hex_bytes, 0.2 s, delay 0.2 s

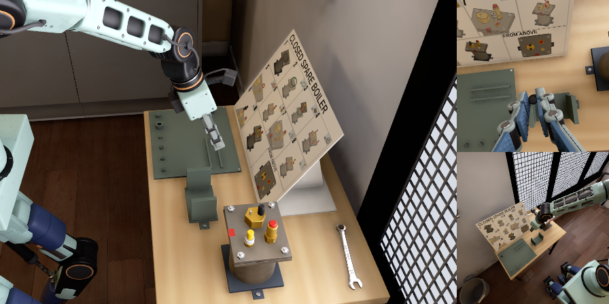R 8 762 812, 32 94 10, 31 0 -95, 12. Base. Camera 1735, 3 70 71, 100 -5 0

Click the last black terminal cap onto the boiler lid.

885A4A7477C78038BDFFF800800800
